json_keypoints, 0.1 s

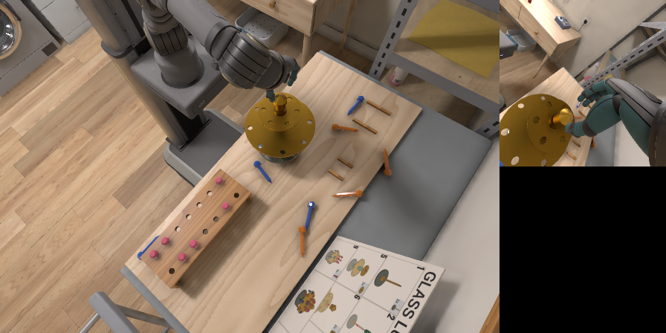R 471 -7 279, 0 0 -100, -1 100 0, 42, tips 13 12 105, 20 67 105, 5 67 105. Base. Camera 708 -325 804, -30 24 -92, 76 64 -8
{"arm": {"points": [471.0, -6.9, 399.3, 471.5, -38.1, 279.3, 470.9, 24.3, 279.3], "thumb": [12.6, 11.7, 104.8], "index": [19.7, 66.8, 105.4], "middle": [5.1, 66.6, 105.1]}, "base": [0.0, 0.0, 0.000]}

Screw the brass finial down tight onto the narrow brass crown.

{"arm": {"points": [470.6, -5.8, 387.0, 470.4, -37.4, 267.1, 469.8, 25.4, 267.0], "thumb": [12.7, 11.4, 104.8], "index": [19.7, 66.9, 105.4], "middle": [5.1, 67.3, 105.1]}, "base": [-0.1, 0.2, 0.000]}
